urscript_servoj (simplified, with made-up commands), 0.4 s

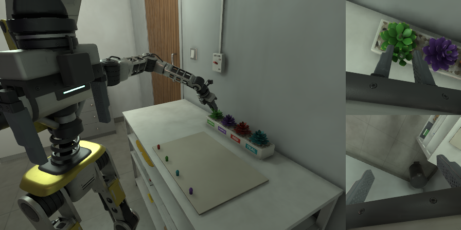R joints 145 48 -114 110 -51 97 -124, 348 -203 450, 0 0 -100, 0 100 0, 110. L joints 78 91 -103 81 -121 44 66, 389 691 147, 34 48 -81, 82 -57 0, 33. Torso joints 468. Base. Camera 583 -373 583, -37 83 -41, 92 38 -5
right: servoj([2.5286, 0.8415, -1.9818, 1.9162, -0.8902, 1.6948, -2.1559])
right: rq_move(0)
left: servoj([1.3583, 1.5833, -1.7938, 1.4052, -2.1179, 0.7615, 1.1458])
left: rq_move(178)
set_torso([0.468])
set_base([0.000, 0.000, 0.0000])

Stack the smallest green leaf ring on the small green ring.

left: servoj([1.3407, 1.4968, -1.7787, 1.1611, -1.9108, 0.6743, 0.8652])
left: rq_move(189)
set_base([0.000, 0.000, -0.0003])
